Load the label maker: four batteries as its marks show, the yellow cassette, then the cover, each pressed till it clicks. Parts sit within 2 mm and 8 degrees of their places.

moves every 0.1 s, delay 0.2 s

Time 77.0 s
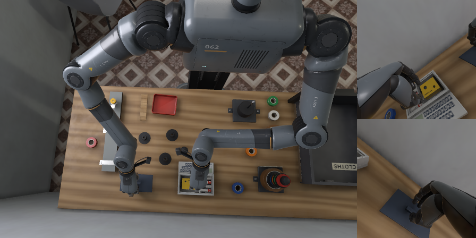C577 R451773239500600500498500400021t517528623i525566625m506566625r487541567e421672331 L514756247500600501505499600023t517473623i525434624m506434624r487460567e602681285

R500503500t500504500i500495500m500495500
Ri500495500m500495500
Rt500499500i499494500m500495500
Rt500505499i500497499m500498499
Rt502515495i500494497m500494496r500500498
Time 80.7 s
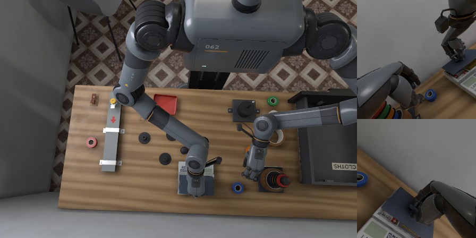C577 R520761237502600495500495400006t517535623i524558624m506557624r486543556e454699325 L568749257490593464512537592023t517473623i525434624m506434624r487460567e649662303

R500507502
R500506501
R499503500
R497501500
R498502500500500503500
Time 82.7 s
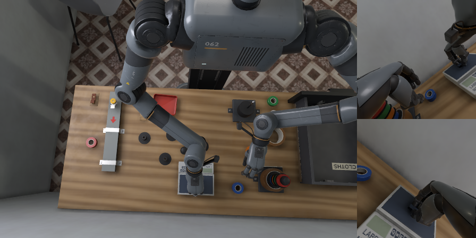C577 R521767238502600495503495400006t517535622i525558625m506558624r486543556e455699326 L568748258490593464512537592023t517473623i525434624m506434624r487460567e649662303

R499505500 L501501496
R499501499
R499497500
R500496500
hold
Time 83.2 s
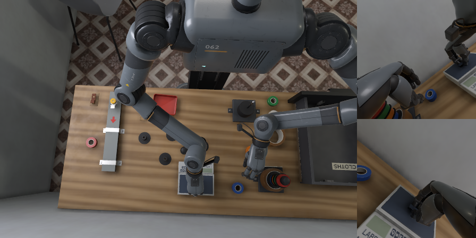C577 R520767238502600497502497400006t517535623i524558624m506557624r486543556e454699326 L568749257490593464512537592023t517473623i525434624m506434624r487460567e649662303

hold
R500498499t501513496i499494498m500494498
R500499499t500501500i500499500m500499500
Rt500499500i500501500m500501500
R500497501t500499500i500502500m500502500
R496490504497500499500t500499499i500502499m500503499
R492483508492500498500t500498500i500503500m500503500
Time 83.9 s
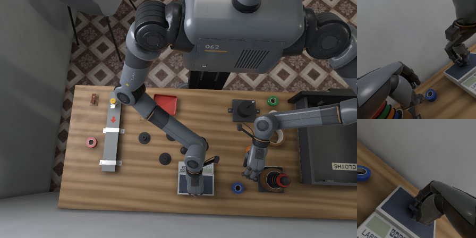C577 R520766238502600496502496400009t517532624i525559625m506558625r486543556e454699326 L568748257490593464512537592023t517473623i525434624m506434624r487460567e649662303

R488483512487500497500t500492500i501509500m500509500r500499504 L499500501
R484484515484500497500t500487500i501514500m500514500r500498506
R483484517482500496500t500489500i501512500m500513500r500497507e481495536
R483483519482500496500r500499506e482493537
R479481522482500497500r500500504e482490540
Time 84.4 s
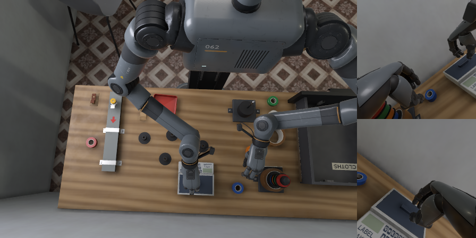C577 R516758242505598479502479402025t517526623i525567624m506567624r487541560e447698337 L568749257490593464512537592023t517473623i525434624m506434624r487460567e649662303

R476478524483500498500i500501500e480486540
R475478525489500499500r500500502e479482532
R477481523495500501500e479480524
R483488515
R490495508501501501500
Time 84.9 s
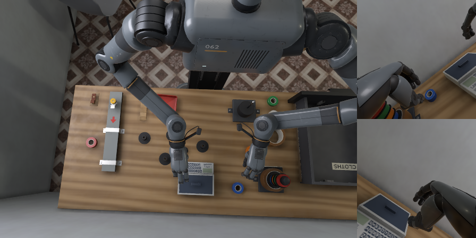C577 R504747253510587452500452412039t517519623i526575624m506575624r487540566e436692357 L568749257490593464512537592023t517473623i525434624m506434624r487460567e649662303

R496499504
hold
R500500500
hold
hold
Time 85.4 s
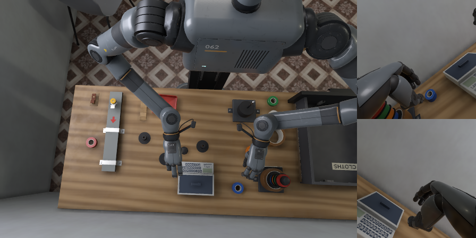C577 R499744257508587452500452412040t517519623i526575624m506575624r487540567e432687361 L568749257490593464512537592023t517473623i525434624m506434624r487460567e649662303

hold
hold
hold
hold
hold
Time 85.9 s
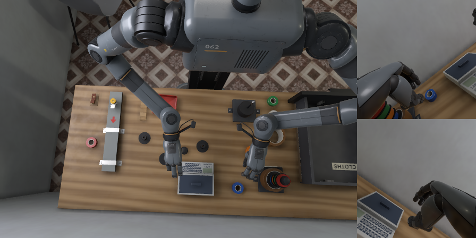C577 R499744257508587452500452412040t517519623i526575624m506575624r487540567e432687361 L568749257490593464512537592023t517473623i525434624m506434624r487460567e649662303

hold
hold
hold
hold
hold
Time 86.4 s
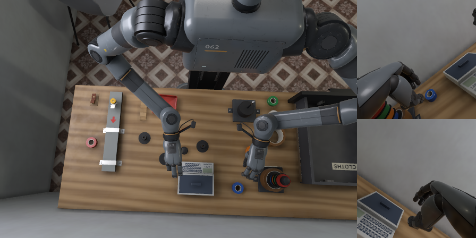C577 R499744257508587452500452412040t517519623i526575624m506575624r487540567e432687361 L568749257490593464512537592023t517473623i525434624m506434624r487460567e649662303

done
